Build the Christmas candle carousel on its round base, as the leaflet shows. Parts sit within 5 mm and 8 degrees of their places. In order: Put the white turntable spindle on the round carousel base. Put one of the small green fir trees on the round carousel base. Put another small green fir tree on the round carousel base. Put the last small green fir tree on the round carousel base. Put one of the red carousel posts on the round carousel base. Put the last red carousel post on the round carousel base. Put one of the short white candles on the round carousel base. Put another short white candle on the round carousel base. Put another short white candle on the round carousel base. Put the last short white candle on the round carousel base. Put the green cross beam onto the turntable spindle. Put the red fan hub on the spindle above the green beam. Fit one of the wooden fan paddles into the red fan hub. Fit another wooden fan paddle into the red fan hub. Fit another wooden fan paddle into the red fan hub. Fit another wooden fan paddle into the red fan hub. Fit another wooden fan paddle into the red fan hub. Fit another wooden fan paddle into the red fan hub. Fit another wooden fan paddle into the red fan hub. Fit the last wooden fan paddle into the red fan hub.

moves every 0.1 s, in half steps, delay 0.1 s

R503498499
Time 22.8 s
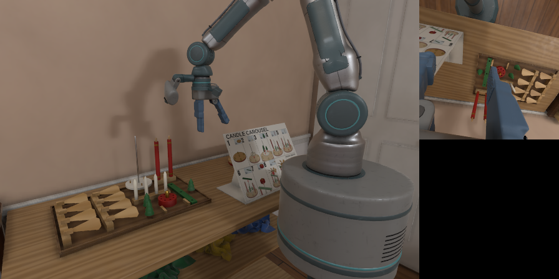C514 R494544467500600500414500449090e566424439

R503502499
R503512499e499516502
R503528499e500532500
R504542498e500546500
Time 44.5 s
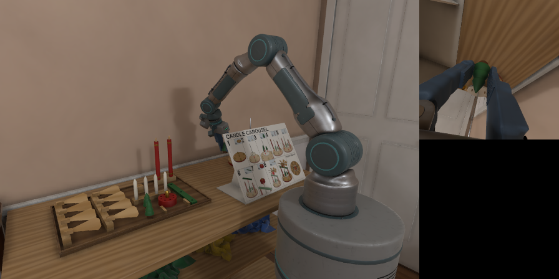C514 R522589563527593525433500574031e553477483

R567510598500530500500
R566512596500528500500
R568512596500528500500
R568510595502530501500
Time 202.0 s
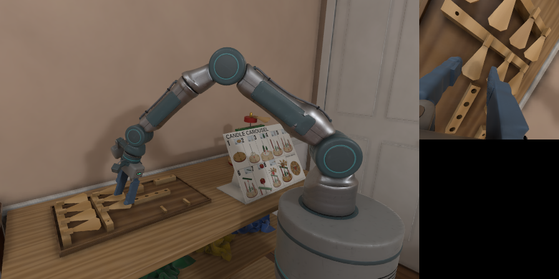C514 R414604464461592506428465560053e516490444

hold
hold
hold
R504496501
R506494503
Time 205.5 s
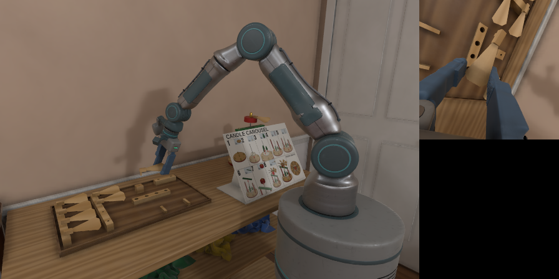C514 R449587500460591513439464571044e541470456

R586460580500512500500
R587460580501512498500
R587460580501512498500
R589460578503512499500
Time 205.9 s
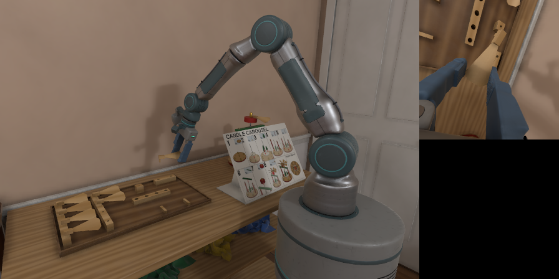C514 R466579516461591516445463575044e553465459

R590458578502514501500
R591460576500514500500
R592460576500512500500
R591460574501512498500
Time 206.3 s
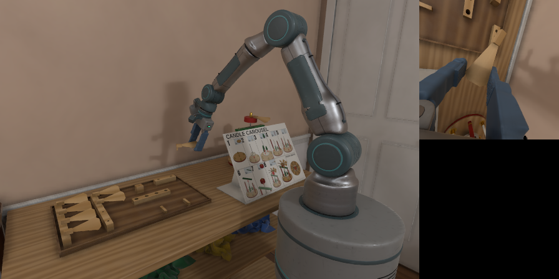C514 R484571531462590519452463580044e563461461

R593460573503512499500
R592460572503512499500
R592460572502512501500
R594460570500512500500
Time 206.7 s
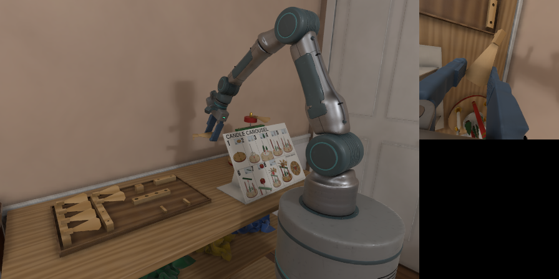C514 R502564546464590523459462583044e572459462

R597460570501512498500
R596460568503512499500
R595462568502514499500
R596462565502514501500
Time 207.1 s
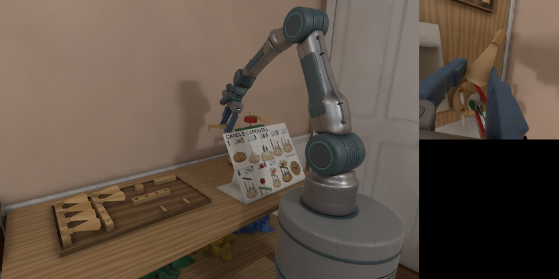C514 R521556560466590526466462586044e579458464

R597462565500512500500
R599460565500512500500
R597460564502512498500
R598462562502512498500
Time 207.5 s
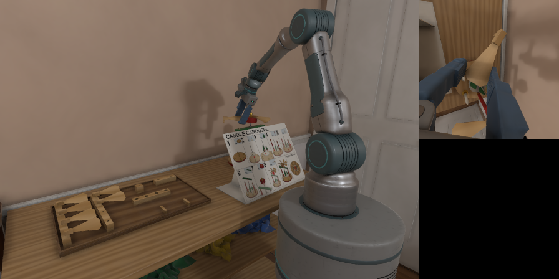C514 R541549573467590529473462589044e584459468

R598462560502512498500
R599460558502512500500
R600460558502512500500
R601462558502512500500
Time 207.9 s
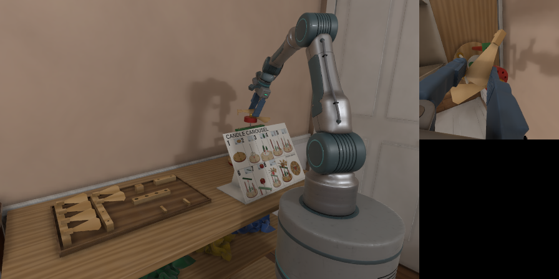C514 R561541585470590532481461590044e590461473

R602464556502512498500
R597480553502512498500
R590508549502512500500
R568538535500510500500
